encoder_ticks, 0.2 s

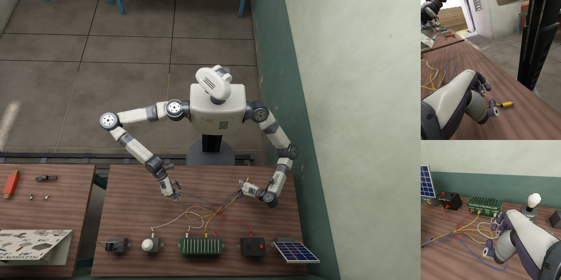R joints 76 81 -90 132 58 -33 79, 461 -199 207, 3 61 -79, 100 -4 0, 12, tips 17 28 106, 18 66 107, 6 44 74, -10 40 66, -21 39 60. L joints 31 41 -38 91 101 -104 -59, 373 202 62, -49 1 -87, 24 96 -12, 11, tips 17 -29 106, 18 -65 108, 6 -43 74, -10 -40 66, -22 -39 60. Torso joints 723. Base. Camera 735 -82 1518, -41 4 -91, 1 100 4
2910,2975,1025,3545,2713,1675,2948,12,17,28,106,18,66,107,6,44,74,-10,40,66,-21,39,60,2398,2513,1612,3087,3193,870,1379,11,17,-29,106,18,-65,108,6,-43,74,-10,-40,66,-22,-39,60,723,0,0,2048

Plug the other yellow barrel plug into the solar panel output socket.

2912,2976,1025,3545,2722,1677,2938,12,17,28,106,18,66,108,6,44,73,-10,40,65,-21,39,59,2443,2513,1527,3066,3203,854,1295,11,17,-28,106,17,-66,108,6,-44,74,-10,-40,66,-21,-39,60,723,0,0,2048
